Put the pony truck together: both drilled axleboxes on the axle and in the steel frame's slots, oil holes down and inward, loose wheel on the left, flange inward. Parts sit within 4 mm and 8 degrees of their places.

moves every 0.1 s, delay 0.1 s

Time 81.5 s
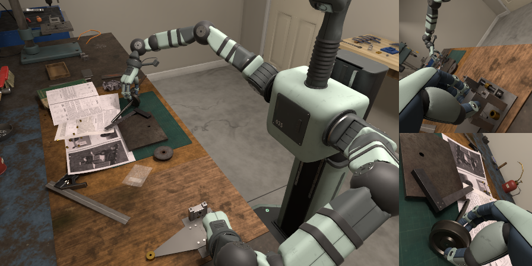C537 R432644510500600500454500411036t513515605i520564606m505563605r492534555e510581523 L514644343493596528521529407008t517466603i518444605m502447602r491467555e581587328

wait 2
L501502499
L501504499
L501505500
L501506500
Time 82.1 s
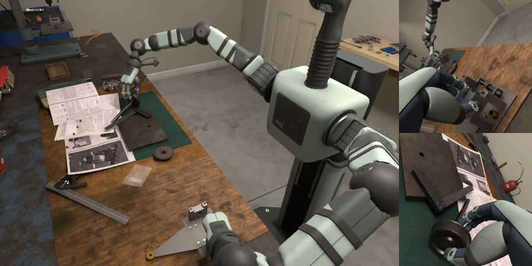C537 R432644510500600500454500411036t513515605i520564606m505563605r492534555e510581523 L514645343493596528520529407008t517466603i518444605m502447602r491467555e581587328

L501506500
L501506499
L501505500
L501505500
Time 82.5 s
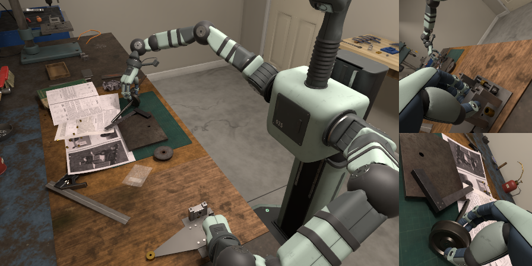C537 R432644510500600500454500411036t513515605i520564606m505563605r492534555e510581523 L514648343493596528520529407008t517466603i518444605m502447602r491467555e580588328

L501505500
L501505500
L502504500
hold
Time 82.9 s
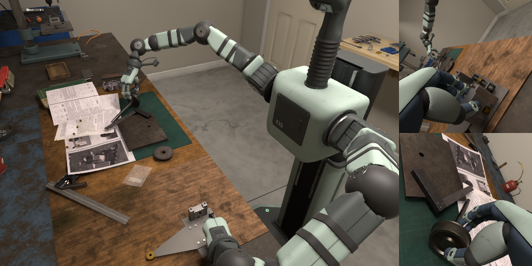C537 R432644510500600500454500411036t513515605i520564606m505563605r492534555e510581523 L514650343493596528520529407008t517466603i518444605m502447602r491467555e580589328

hold
L501500499
hold
hold
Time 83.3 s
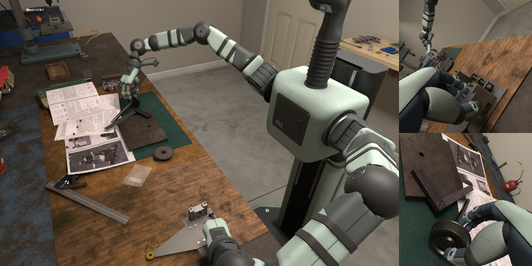C537 R432644510500600500454500411036t513515605i520564606m505563605r492534555e510581523 L514651343493596528520529407008t517466603i518444605m502447602r491467555e580589328

hold
Rt501510500i498492500m498491500
Rt502522498i499491500m498489498
Rt503526495i499486497m499486495
Rt503525493i499486496m500487494
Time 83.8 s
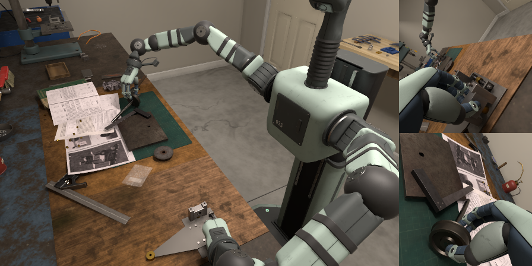C537 R432644510500600500454500411016t514528604i519556606m504555605r492534555e510581523 L514651343493596528520529407008t517466603i518444605m502447602r491467555e580589328

Rt504527488i499486495m500487493
Rt504529486i499486495
Rt503530485m501487493
hold
